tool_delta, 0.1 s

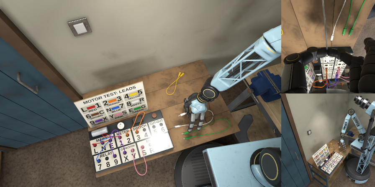R 219 1023 332, -25 96 -13, 25 -7 -97, 0, tips 0 -14 158, 30 103 173, 0 6 161, -30 102 172. Camera 1172, -6 91 42, 100 6 0

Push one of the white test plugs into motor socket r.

R498503463499500500500t500504498i500496502m500491494r500496503
